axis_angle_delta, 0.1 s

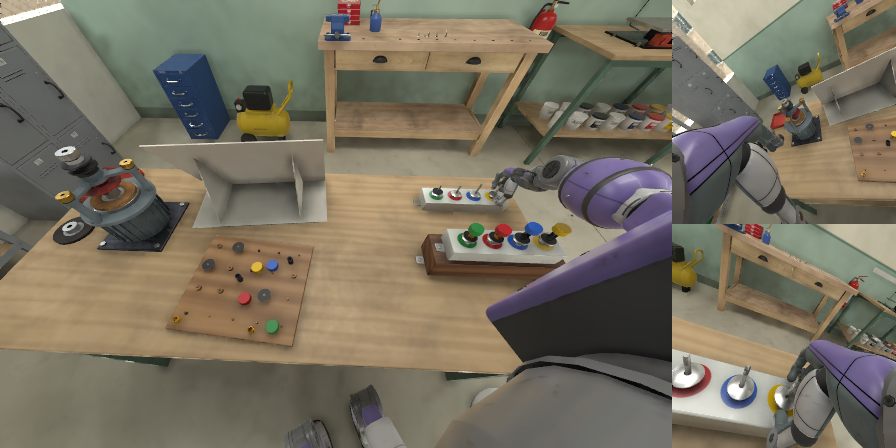R 402 -697 46, 11 12 -99, 74 -67 0, 26, tips 16 18 107, 16 76 107, 6 43 74, -10 40 65. L 339 382 429, 0 0 -100, -100 0 0, 96, tips 15 12 123, 21 -106 124, 4 -106 125, -12 -107 122. Base. Head -24 53. Camera 146 -30 567, 55 -25 -80, -41 -91 0

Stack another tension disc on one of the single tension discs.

right position: 0.0 0.0 2.0; gripper: 2.6; thumb: 0.0 0.0 0.0; index: 0.0 0.0 0.0; middle: 0.0 0.0 0.0
left position: 0.0 0.0 0.0
base: 0.0 0.0 0.0
head: -0.1 0.0
